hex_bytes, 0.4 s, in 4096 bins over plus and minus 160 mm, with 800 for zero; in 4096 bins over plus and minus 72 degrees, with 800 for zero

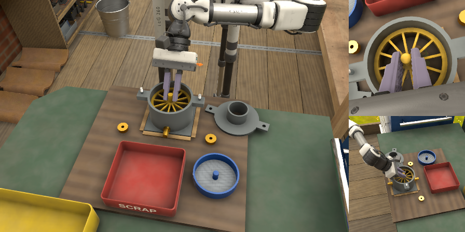R -27 565 541, -14 74 -65, -98 0 22, 14. Camera 665, -2 77 64, 100 3 0

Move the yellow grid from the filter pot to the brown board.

83D8007BD800800800EEE
